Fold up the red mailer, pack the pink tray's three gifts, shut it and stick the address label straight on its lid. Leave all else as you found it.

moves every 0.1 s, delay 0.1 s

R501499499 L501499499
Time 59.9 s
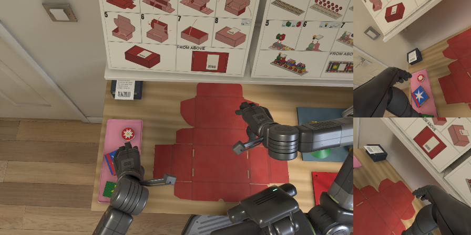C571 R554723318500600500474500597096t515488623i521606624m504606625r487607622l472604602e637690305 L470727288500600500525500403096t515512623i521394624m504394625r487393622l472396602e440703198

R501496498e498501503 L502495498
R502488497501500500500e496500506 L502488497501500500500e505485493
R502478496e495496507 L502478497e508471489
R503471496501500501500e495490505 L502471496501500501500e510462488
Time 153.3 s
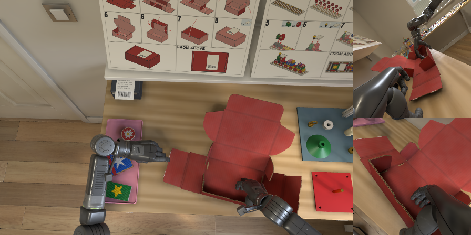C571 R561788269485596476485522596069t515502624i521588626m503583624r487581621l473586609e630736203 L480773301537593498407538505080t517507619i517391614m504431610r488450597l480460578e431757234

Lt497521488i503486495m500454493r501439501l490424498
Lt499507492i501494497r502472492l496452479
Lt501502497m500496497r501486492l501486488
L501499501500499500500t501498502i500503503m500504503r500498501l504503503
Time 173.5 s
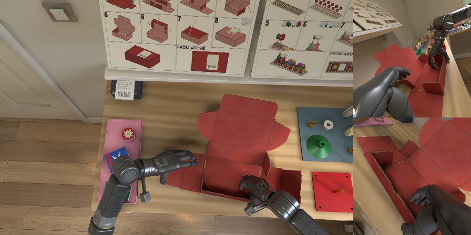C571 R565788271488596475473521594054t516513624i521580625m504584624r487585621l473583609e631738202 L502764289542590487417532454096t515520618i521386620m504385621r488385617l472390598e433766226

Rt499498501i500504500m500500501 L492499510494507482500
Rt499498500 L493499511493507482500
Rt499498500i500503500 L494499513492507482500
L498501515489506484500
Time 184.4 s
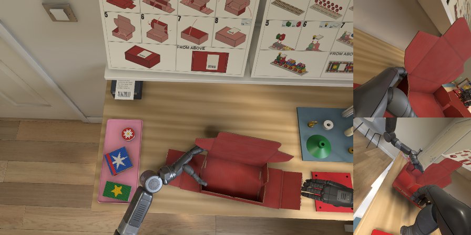C571 R623778271472594519407469521064t515507625i521586626m504587625r488587621l473589609e644741186 L529778298595525480480499402096t522522618i521386619m504385620r488385616l472389598e446782214

R460490500501502499500e505505491
R459482502i500500499e502502496 Lt468495496
R462479505i500499500e499498503
R463481507e496497508
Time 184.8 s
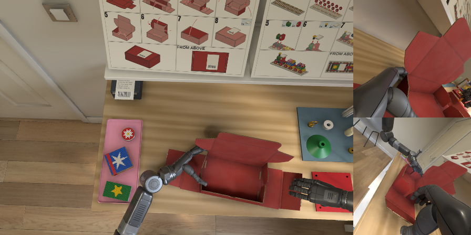C571 R608772271474594520407470522065t515507625i521587625m504587625r488587621l473589609e646742184 L529778298595525480480499402096t521521618i521386619m504385620r488385616l472389598e446782214

R463486508e493499509
R464488508e492499510 Li501502500
R465493507e491500510 Lt469496496
R467497507e490502510 Li501501500
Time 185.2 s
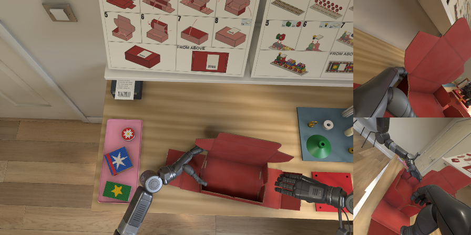C571 R596768274474594520407470522065t515507625i521587625m504587625r488587621l473589609e644742187 L528778298595525480480499402096t521521618i521387619m504385620r488385616l472389598e446782214

R468502506e490503509 Lt470497496
R469506506 Lt470497495
R473509505500500499500 Li501500500
R477512505500500498500t500499500r500499500l500499500
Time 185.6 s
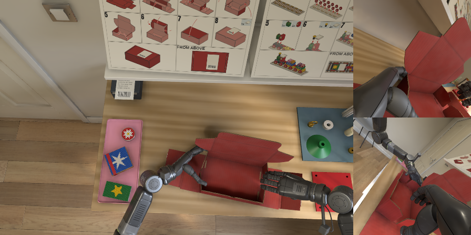C571 R583770277474594520407470522065t515507625i521587625m504587625r488587621l473589609e639743192 L529779297594527480479499402096t508520617i522387619m504385620r488385616l472389598e446782214

R482514504500500497500t500503500i500495500m500495500r500495500l500495500 Lt486498497
R486514502499500496500 Lt514502503i499499500
R490513501498500496500 Lt520503504
R493511502498500496500t500503500i500497500m500498500r500498500l500499500 Lt517502503
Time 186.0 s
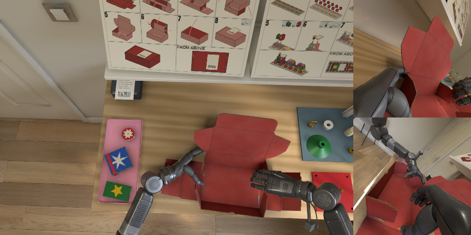C571 R577775278478596519406474522058t515509625i521583625m504582625r488583621l473584609e636744194 L529781297595526480479502402096t501519616i521386619m504385620r488385616l472389598e447784212

R496510502497499496500t500503500i500495500m500495500r500495500l500496500 Lt510501501
R498509502496499496500t500503500
R499507503495499494500t500504500
R499507503494500491500t500504500i500498500l499498500
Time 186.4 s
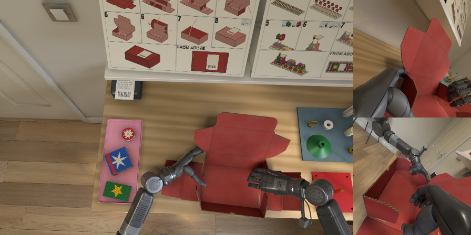C571 R575779279483598514405480523050t515512625i521578625m504578625r488578621l473581609e633743197 L529781297595526480479503402096t515521618i521385619m504385620r488385616l472389598e447784212

R499507503493500489500t500504500i500495500m500496500r500496500l499495500
R500507502493500488500t500505500i500496500
R501507503493500488500t500505500l500497500
R501507502493500487500t500505499i500498500r500495500l500495500 Li500501501
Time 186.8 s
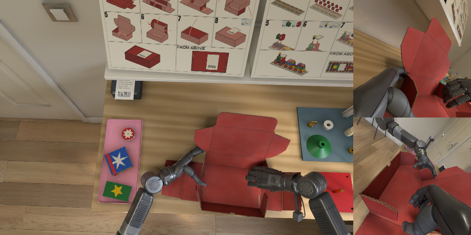C571 R576782281497600505403496524041t515518625i521574625m504574625r488575621l472576609e628739203 L529781297595526480479503402096t515521618i521385619m504385620r488385616l472389598e447784212

R502507502494500489500t501515497i500491499m500496499r500494500l500495500
R502507500496500492500t500504500i500495500m500495500r500496500
R503507500498500495500i500499500m500499500r500498500
R504506499499500496500t500511497i500493498m500496499r500497500l500496500
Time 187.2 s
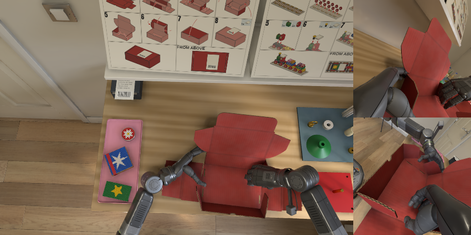C571 R577785281511599497403512523028t516526624i521568625m504570625r488569621l472571609e622735208 L529781297595526480479503402096t515521618i521386620m504385620r488385616l472389598e447784212

R504503499t499500500i500497500m500498500l500497500 Li500500499
R503501498t499502500i500497500m500496500r500495500l500495500e501497500
R503499498500500501500t499498502i500499501m500497501r500495500l500495500
R503499498500500502500t500501501i500497501m500496501r500495500l500495500 Li501499500
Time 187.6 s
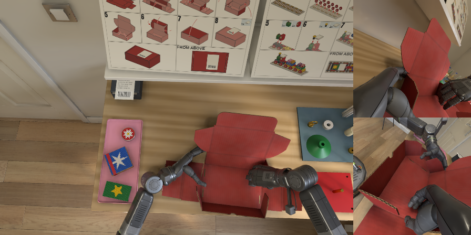C571 R578786281513599497404513523021t515529624i521564625m504566625r488564621l472566609e623735208 L529781297595526480479503402096t515521618i521387619m504385620r488385616l472389598e447784212

R504499498501500503500t500503500i500496500m500495500r500495500l500495500 Li501499500
R504499498501500504500t500504500i500495500m500495500r500495500l500495500
R505498498502500506500t500504500i500494500m500494500r500495500l500495500
R504499498502500507500t500504500i500495500m500495500r500495500l500495500
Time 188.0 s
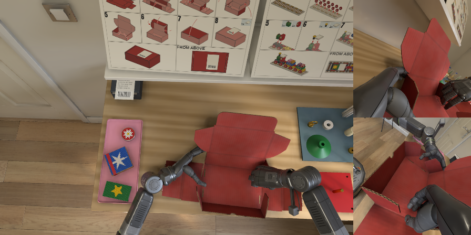C571 R579786281508600498403508523012t515533624i521559626m504561626r488558622l472560609e624736207 L529781297595526480479503402096t515521618i521386619m504385620r488385616l472389598e447784212

R504499498502500509500t500504500i500494500m500494500r500495500l500495500
R504498499502500510500t500504500i500494500m500494500r500495500l500495500
R504499499502500508500t500504500i500495500m500494500r500496500
Rt500505500m500495499
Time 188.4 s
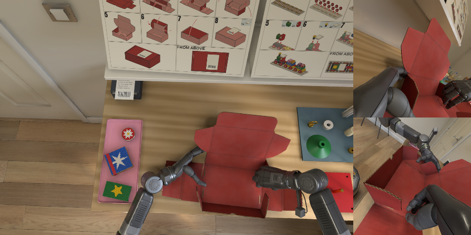C571 R580786281497600500403497523002t515537624i521553626m504554626r488553622l472554609e626738205 L529781297595526480479503402096t515521618i521386619m504385620r488385616l472389598e447784212

Rt500505500
Ri500498500m500499500
Rt502516494i499490496m500496498
Rt503527487i498484493m501493497
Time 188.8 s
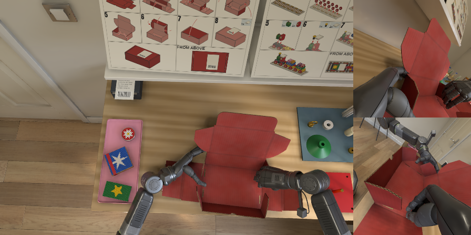C571 R580786281495600501403495523000t515541625i521552626m504551625r488551622l472553609e627740204 L529781297595526480479503402096t515521618i521386619m504385620r488385616l472389598e447784212

Rt503524489i499487494
R501498497t503517492i500491496m500496498
Rt503509496i501495498m500498499
Rt501503498i499497499m499500500 Li499500500
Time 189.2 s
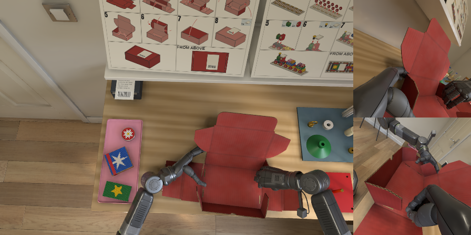C571 R580786280496600501403495523000t514544623i522551626m504549625r488551622l472553609e627740203 L529781297595526480479503402096t515521618i521386619m504385620r488385616l472389598e447784212

Rt501500499i500499499m500501500
Rt500500499
hold
R500496498i500499500 L501498499499499500500i501500500
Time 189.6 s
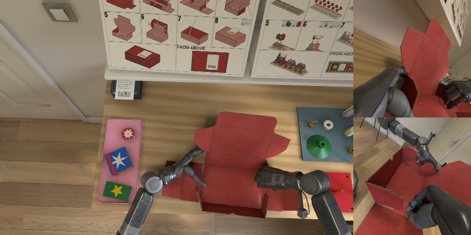C571 R581786280495600501403495523000t514541623i522551625m504550625r488551622l472553609e627740203 L529781297595526480479503402096t515521618i520385619m504385620r488385616l472389598e447784212

R500484498t500498501i500503501m500504501r499504500l500503501 L505495497494494501500
R501469499t500496501i500505501m500505501r500505500l500505500 L508492495489489502500
R501456499t500488501i500514501m500512500r500508499l500508500 L508490494487486502500
R500452499t500484501i500518501m500516500r500511500l500511500e505476504 L504490497485486501500
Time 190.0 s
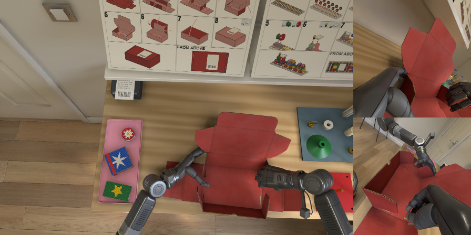C571 R581776280495600501403495523004t514537624i522557626m504556625r488556621l472558609e629736204 L531779296596526489491491401096t515521618i521385619m504385620r488385616l472389598e444783211

R500460498500500501500t501481501i500518500m500514500r500515500l500516500e505479503 L498492501483488501500
R500472498500501501500t501482500i499517499m500516500r500517501l500519500 L488494507483490501500t500498501i500503502m500504502r500502502l500504502
R499487496499504501500t501482500i499516499m500517500r500520500l499520500 L472497517489493504500t500496503i500505503m500505503r500504503
R498494494499506501500t500482500i499517499m500519500r500522500l500517499 L458500525494495506500t500493505i500499500m500508505r500507504l500505504
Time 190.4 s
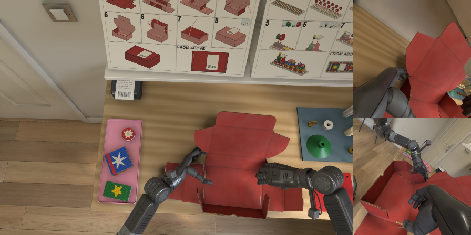C571 R580765280495600501403494524043t515517624i521577626m504573625r488573622l472577610e630730205 L529777298597526496503472404096t515520619i521387620m504387622r488386617l473392600e445783211

R497498492499509501500t500482500i500517499m500520500r500521500l501515497 L451499531501495508500t500489505i500498498m500511503r500511504l499505503
R497499490499510501500t500483500i500517500m500520500r500519500l501513495 L453497532505494509500t500487504i500497498m500513502r500512502l499508505
R496499488498513501500t500484499i500512500m500518500r500515500l500512495 L460495527510495511500t500487502m500512500r500511501l500507504
R496499487497514501500i500507499r500510500 L467494519512498511500t500492501m500512500r500511500l500505503
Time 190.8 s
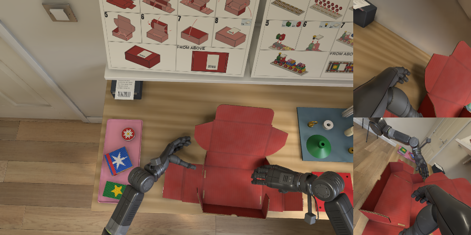C571 R579765277494600500407494536090t515495625i521600626m504599626r487599622l473596606e634731202 L511778311593536504513475404096t515507624i521386619m504400625r488399622l472401605e438777215

R495499486497516502500i500504499l500505498 L478494506514505509500t500498500m500512500r500512500l500507503
R494499486497517502500l500503498 L485493497514510506500t500498500m500512500r500512500l500511503
R494499485497519502500 L491493492514514504500t500493500m500512500r500512500l500512502
R494499484497519502500l499502499 L493492491513516502500t500489500m500506500r500511500l500511500
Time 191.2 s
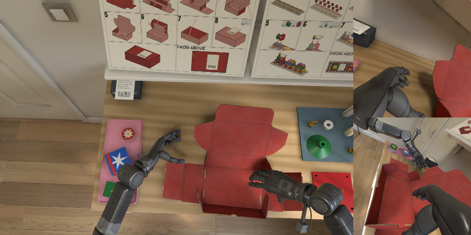C571 R577765272491600498417494555096t515488623i521605625m504607626r487607622l473602603e639732196 L502776313589545504508494401086t515501625i521385619m504415625r488413621l472412609e433773216

R494500484497520502500 L494493491513517501500t500490500m500505500r500505500l500503500
R494499484497519503500e511496488 L496492490512517501500t500490500m500504500r500504500l500503500
R494499485497519503500 L496493490512517500500t500491500m500503500
R494498485497518502500 L496492490513517500500t500495500i500506503m500502500r500489500l500489499
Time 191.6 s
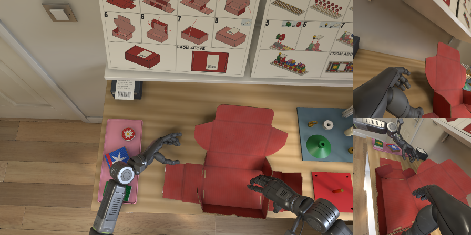C571 R574765267488599497434494575096t515488623i521606624m504607626r487607622l472604602e644732191 L500774309588547492486510402069t515489625i521385619m504422625r488421622l472420609e432772216

R494499485496517502500 L496493490513517500500t500501500i500503502r500501500l500496500
R495499487496516502500 L497492489513517500500t500498500i500507505l500503499
R496500488497515502500 L497493489512517500500i500510504r500505500l501505500
R496500489497513501500 L497493488512517500500i500512504r500503500l500504500
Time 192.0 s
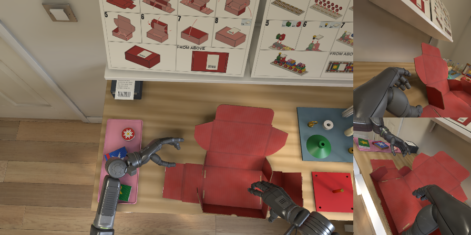C571 R571765261484599495455497589096t515488623i521606624m504607626r487607622l472604602e647731188 L498771305585549479462528412061t515485625i521393623m504423625r488422622l472419609e435772220

R497499491497510501500 L497492488512517500500i500509502
R498499493498508501500 L497492488512517500500i500508501
R499499495498505501500 L497492487512517501500i500511500
R500503497498503501500 L497492486513517501500i500511500
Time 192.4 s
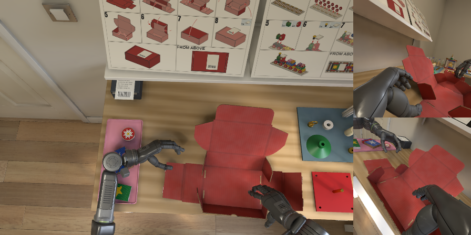C571 R570765259482598494466499594096t515488623i521606624m504607626r487607622l472604602e647731188 L496769300579553469444541428053t515483625i521406626m504423625r488423622l472420609e437771224

R500513498 L498492484513517501500i500511500
R500525498498500500500 L498493483513514501500i500511500
R500535499e497514498 L498495479513507505500t500493499i500502500m500502500
R500538499498500499500 L497498476511499508500t501482497i500505500m500504499
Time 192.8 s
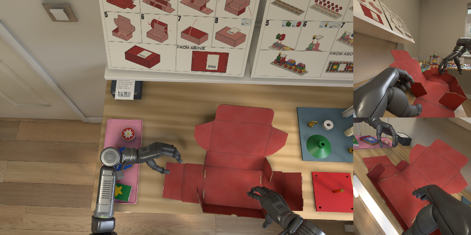C571 R570773258482598491466502594096t515488623i521606624m504607626r487607622l472604602e646735187 L495767294571561465431550447045t515482625i521419626m504424625r488423622l472420609e436769226

R500535499498500499500 L498500478507491511500t500501500m500499500
R500530500497500499500 L499501482503487513500i500505500e475498469
R500526502497500499500 L501502487501484513500e476494472
R500522503496500498500t500508502i500497501m500496500r500497500l500498501 L502503489499484513500m500499500
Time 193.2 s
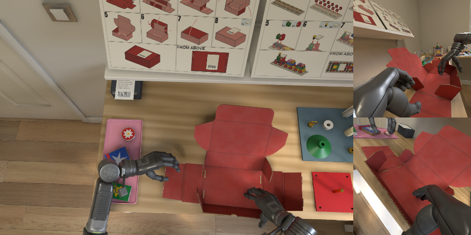C571 R570785258483598488466505594096t515488623i521606624m504607626r487607622l472604602e645739187 L494768288565573478431544442042t515480624i521422626m504423625r488423622l472420609e430770217

R500513504496500498500t500511502i500491501m500491500r500491500l500494503 L503503491498484512500
R500506504496500498500t500504501i500489501m500488500r500489500l500492504 L503503492498483512500
R500505503496501498500i500488500m500487500r500490499 L503504493497483511500
R500505502495501499500i500490500m500487501r500489500l500496502 L503504494497483511500
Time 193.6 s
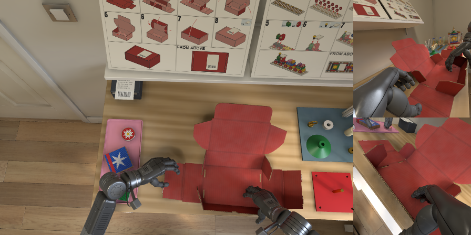C571 R570788260485598485466509594089t515494624i521595626m504601625r488597622l472598606e642740189 L494770285556583490440531427044t515483625i521423626m504423625r488423622l472420609e422766209

R500505503495501499500i500496500m499487501r500495500l501493503 L503503495497483511500
R499505503494501499500t500503501i500501500m499498501r500496500 L504503495497482511500
R498506504494501498500t500511502i500499500m499498501 L504504495496482510500
R498506504494501498500 L504505496496482510500
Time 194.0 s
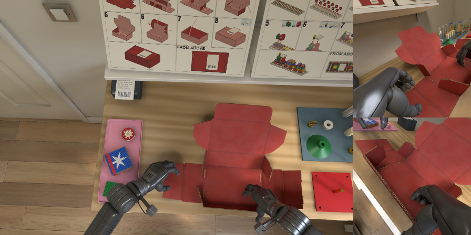C571 R569788262485597481468513594086t515491624i521590626m505594624r488589622l473591609e640740192 L495772283544590498455520413044t515483625i521423626m504423625r488423622l472420609e418762206

R497507506495501498500 L504505497496482510500
R497507506495501498500 L504504498496482510500
R496507507495501499500 L504504498496482509500
R495507508495501499500t500506500i500496500m499503501r500499500l500497500 L504505498496482509500
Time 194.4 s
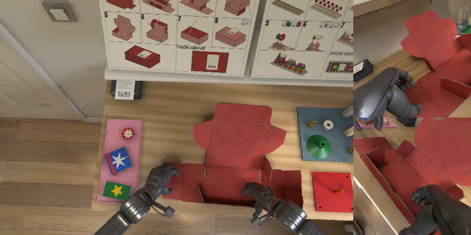C571 R568788265487597477469518594072t515500625i521588626m505587624r488585621l473590609e636739196 L496775282531595502477510403044t515483625i521423626m504423625r488423622l472420609e419761210

R494507509495501499500 L505505499496482509500
R495507508495501499500t500505500i500496500r500499501l499497500 L505505499496482509500
R494507508495502499500t500505500i500496500m500503502r500499501l499497500 L505505499496481509500
R495507508t500505500i500496500m500503502r500498501l500496500 L505505499497483508500
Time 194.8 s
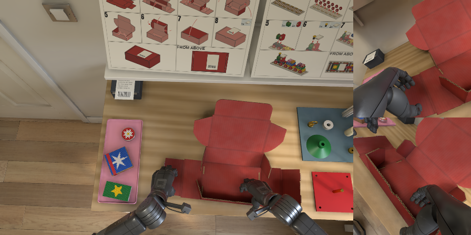C571 R565788269488596475472521594064t515504625i521583626m504584624r488582621l472586609e632738200 L496777281519598504501504400044t515483625i521423626m504423625r488423622l472420609e425763219

R496507505t500506500 L503503500498489505500
Rt500507500i500497500m500503502l500499500 L502501500
Rt500507500m500503501
Rt500508500i500498499
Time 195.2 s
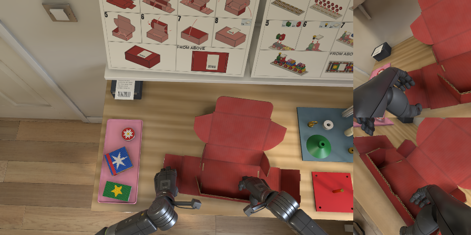C571 R564788271488596475472521594057t516508625i521578625m504582624r488580621l473583609e630738202 L497778281514599504511502401044t515483625i521423626m504423625r488423622l472420609e429765222

hold
Rt499503500i500501500m500504501
Rt499500500i500503500m500505501
Rt499498500 L501500501
Rt499498500i500503500
Rt499498500
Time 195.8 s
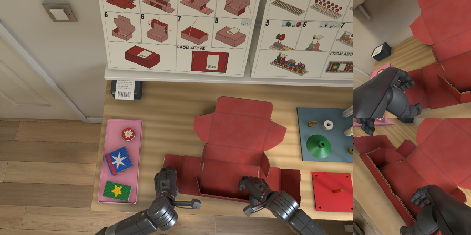C571 R564788271488596475472521594061t516506624i521580625m504582624r488580621l473583609e630738202 L497778281515599504511502401044t515483625i521423626m504423625r488423622l472420609e429765222

Rt499499500m500506501
Rt499499500i500501500
Rm500507502
hold
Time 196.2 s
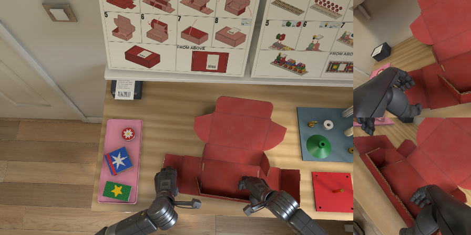C571 R564788271488596475472521594065t516502624i521582625m504582623r488580621l473583609e630738202 L497778281515599504511502401044t515483625i521423626m504423625r488423622l472420609e429765222

hold
hold
L504508500499494500500
Ri500501500 L507516500498488500500
L510522500497484499500
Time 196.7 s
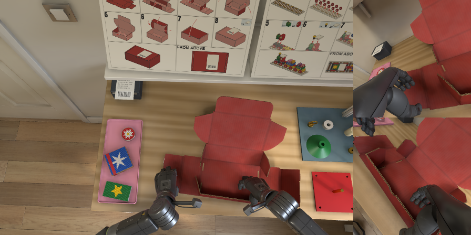C571 R564788271488596475473521594065t515502624i521582625m504582624r488580621l473583609e630738202 L498780281515599504515501401044t515483625i521423626m504423625r488423622l472420609e430765223

L512521501497484499500
L516518502495485498500
L519514505493488497500
L521507514491493497500
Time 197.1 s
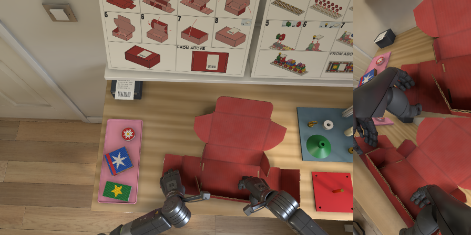C571 R564788271488596475472521594066t515502624i521583625m504582624r488580621l473583609e630738202 L504788282517599500537494407044t515483625i521423626m504423625r488423622l472420609e442774225

Rt499500500 L521501520490498496500t500497500i500504500m500503500r499503500l500502500
L526499514489504496500t500494500i500506500m500504501r500505500l500504500
L531500502490509497500i500506500m500506501r500505500l500506500
L533500494493514498500t500495500i500506500r500505500l500510500
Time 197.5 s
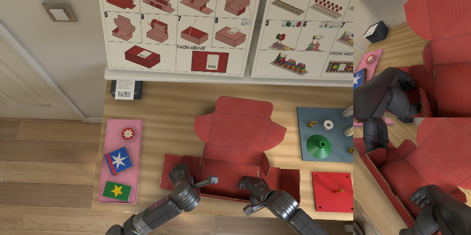C571 R564788271488596475472522594066t515501624i521583625m504582624r488580621l473583609e630738202 L512789287521597488536481409036t515479625i521428626m504428625r488427622l472423609e451775231

L531500492496517499500t500495500i500506500m500504501r500505500l500504500
L526500493499518500500t500496500m500504500r500505500l500505500
L523499493500518500500t501494499i500504499m500502500
L521499493501518499500t502483495i500510497m500505498
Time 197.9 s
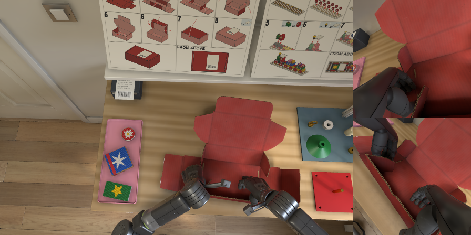C571 R564788271488596475472521594067t515501624i521583625m504582624r488580621l473583609e630738202 L523789284517596479515477404024t514473625i521434626m504434625r488433621l472430610e458775235

L521498493501518497500t502483495m500505499
L520499493500517495500t500505502i500497501m500500501
L517499494500516495500t499514504i500493502
L509499496500510497500t499517504m500497501
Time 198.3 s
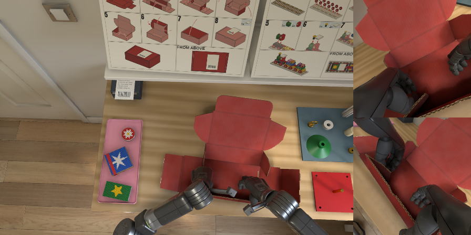C571 R564788271488596475472521594067t515501624i521583625m504582624r488580621l473583609e630738202 L530788281516596476491477403011t515464623i521439624m504437625r488434621l472432610e460774236

Lt500511501
Lt500507501
R500499500500500500500
hold
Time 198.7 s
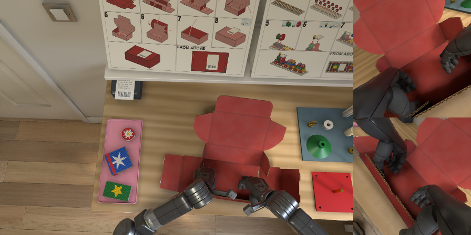C571 R564788271488596475472521594067t515501624i521583625m504582624r488580621l473583609e630738202 L532788281516595475485477404025t515475625i521435625m504435625r488434621l472432610e459774236

Lt500502500
Lt500499499
Lt500498499
Rt500502500 L501499499t500498499
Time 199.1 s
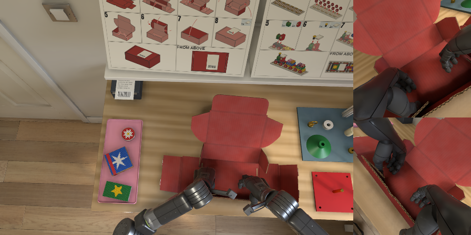C571 R564788271488596476473520594069t515501624i521583625m504587625r488581622l473583609e630737202 L532788281516595475485477404026t515476625i521435625m504435625r488434621l472432610e459774236

R500504497497500501500t500507501i500497501m500500501 L498495500500502502500t500498500
R500509496495500501500t500508501i500497500 L492488503499505505500t501498500
R500511495494499501500t500506501 L489474503503507506500
Rt500505500i500497500m500498501r500498500l500497500 L491460500509508503500t501499500
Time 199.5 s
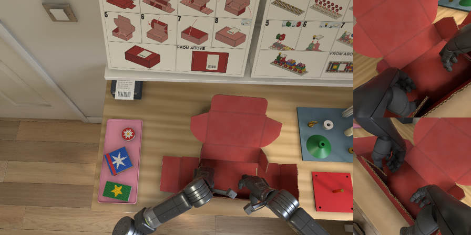C571 R564788272487596474473522594063t515506625i521580625m504587624r488581622l473583609e630738202 L530785281511596474482476405023t515473624i521435625m504435625r488434621l472432610e459773237

R500511494t500502500 L495454496514511499500t500506500i500494500m500494500r500494500l501494500
Rt500501500i500499500 L495459495514514496500t500513500i500488500m500488500r500488500l501489500
Rt500499500i500501500 L490470496512516496500t500521499i500484500m500484500r500487500l500486500
Rm500500502 L483481498508518498500t500520500i500483500m500482500r500485500l500483499
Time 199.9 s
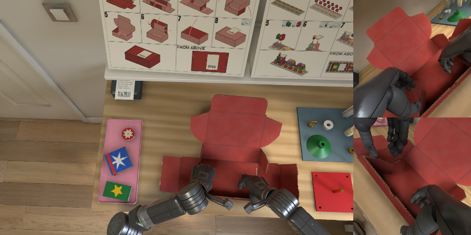C571 R564788272487596474472522593060t515507625i521579625m504586623r488579622l473580609e630738202 L526769281510599490464494407045t515484624i521424625m504424626r488424622l473421610e454767241

Rt500499500 L477489500505520499500t500517500i500482500m500482500r500483500l500483497
Rt500499500 L473492502504521500500t500515500i500482500m500482500r500482500l500485495
L471493502504521499500t500515499i500483499m500483500r500484500l500487494
L470494502504520499500t500516496i500484496m500483497r500481497l500489494
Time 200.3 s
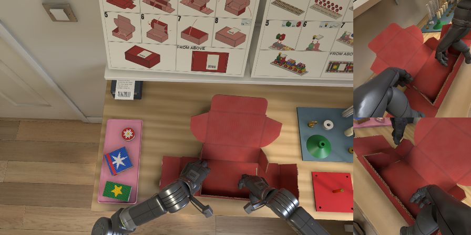C571 R564788272487596474472522593062t515506625i521580625m504586623r488579622l473580609e630738202 L518766282509599494443500418084t515503624i521403626m504404626r488405622l472404606e444764238

L471495503503520496500t500516494i500486494m500484495r500483495l500487492
L474495504502518493500i500490495r500487495
Ri500501500 L478495505501516488500t500506497l499494495
L482495506500513485500
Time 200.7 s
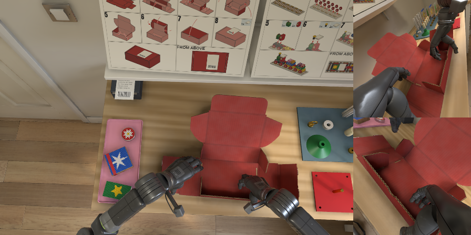C571 R564788272488596474472522593062t515505625i521580625m504586623r488579622l473580609e630738202 L506764283516598494423509437096t515521619i521386620m504385621r488385617l472389598e430760229

L485496507499511482500t501500499l500499499
L487497507499510481500t500500499l500497498
L488498507498509481500
L489499507497508481500t499500500
